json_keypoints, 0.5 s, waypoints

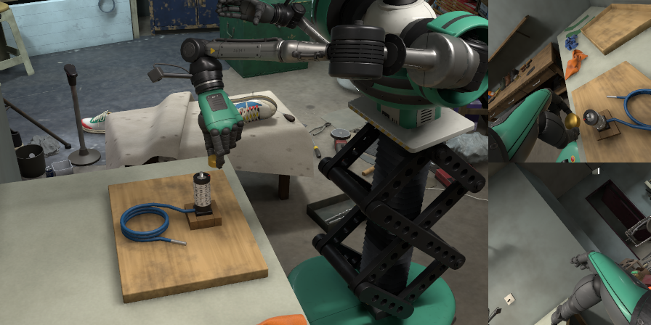R 266 -433 1093, 77 63 0, 59 -72 36, 96, tips 15 -12 123, 21 106 124, 4 106 125, -13 107 122, -28 104 102. L 551 102 969, -1 1 -100, 1 -100 -1, 15, tips 15 -26 124, 15 -66 125, 7 -45 63, -10 -43 56, -22 -42 51. Base. Camera 920 1068 1583, -35 -78 -52, -91 41 0
{"right": {"points": [173.6, -509.3, 1093.6, 231.9, -391.3, 1072.6, 300.8, -475.0, 1113.8], "thumb": [14.9, -12.0, 123.1], "index": [21.1, 105.6, 124.2], "middle": [3.9, 106.3, 125.3], "ring": [-12.6, 106.7, 121.6], "little": [-28.1, 104.4, 102.2]}, "left": {"points": [552.7, 100.7, 1088.9, 551.5, 84.3, 968.7, 551.2, 118.9, 969.0], "thumb": [15.2, -25.8, 123.8], "index": [14.9, -65.7, 124.8], "middle": [6.6, -45.0, 63.2], "ring": [-10.1, -42.8, 55.7], "little": [-22.0, -41.7, 50.8]}, "base": [0.0, 0.0, 0.000]}

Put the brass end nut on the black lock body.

{"right": {"points": [173.9, -509.4, 1093.4, 232.2, -391.4, 1072.4, 301.1, -475.1, 1113.6]}, "left": {"points": [584.7, 103.0, 1083.2, 583.5, 94.1, 963.1, 583.4, 114.1, 963.3], "thumb": [17.2, -44.8, 118.7], "index": [17.9, -47.7, 118.8], "middle": [6.6, -45.1, 63.2], "ring": [-10.6, -42.3, 56.1], "little": [-21.5, -41.3, 51.3]}, "base": [0.0, -0.2, 0.000]}
